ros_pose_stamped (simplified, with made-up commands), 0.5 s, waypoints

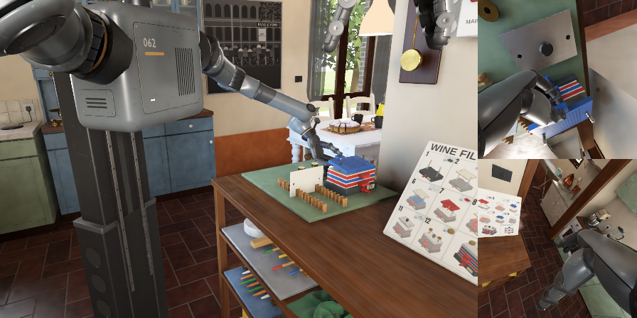R 555 -145 521, 0 0 -100, 100 0 0, 96, tips 17 -13 122, 29 106 123, 6 107 125, -18 107 121. L 413 670 122, 95 -29 -13, 11 -9 99, 9, tips 17 -34 124, 25 -60 125, 6 -60 125, -13 -55 121. Base. Camera 570 -581 499, -42 86 -30, 90 43 -3
right_pose: {position: {x: 0.5548, y: -0.1451, z: 0.5212}, orientation: {x: -0.707, y: -0.707, z: 0.000, w: 0.001}}
right_gripper: {position: 0.0960}
right_thumb: {thumb_x: 0.0169, thumb_y: -0.0127, thumb_z: 0.1219}
right_index: {index_x: 0.0291, index_y: 0.1060, index_z: 0.1235}
right_middle: {middle_x: 0.0056, middle_y: 0.1070, middle_z: 0.1246}
right_ring: {ring_x: -0.0180, ring_y: 0.1068, ring_z: 0.1211}
left_pose: {position: {x: 0.4133, y: 0.6703, z: 0.1225}, orientation: {x: 0.619, y: 0.429, z: 0.404, w: 0.519}}
left_gripper: {position: 0.0091}
left_thumb: {thumb_x: 0.0166, thumb_y: -0.0344, thumb_z: 0.1242}
left_index: {index_x: 0.0247, index_y: -0.0603, index_z: 0.1249}
left_middle: {middle_x: 0.0056, middle_y: -0.0599, middle_z: 0.1250}
left_ring: {ring_x: -0.0132, ring_y: -0.0547, ring_z: 0.1214}
base: {forward: 0.0000, left: 0.0000, turn_left: 0.000}

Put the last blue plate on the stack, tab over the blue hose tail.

right_pose: {position: {x: 0.5539, y: -0.1450, z: 0.5215}, orientation: {x: -0.707, y: -0.707, z: 0.000, w: 0.000}}
left_pose: {position: {x: 0.3914, y: 0.6806, z: 0.1277}, orientation: {x: 0.618, y: 0.429, z: 0.405, w: 0.520}}
left_gripper: {position: 0.0202}
left_thumb: {thumb_x: 0.0167, thumb_y: -0.0287, thumb_z: 0.1238}
left_index: {index_x: 0.0248, index_y: -0.0659, index_z: 0.1248}
left_middle: {middle_x: 0.0056, middle_y: -0.0658, middle_z: 0.1238}
left_ring: {ring_x: -0.0144, ring_y: -0.0640, ring_z: 0.1213}
base: {forward: 0.0000, left: 0.0000, turn_left: 0.001}
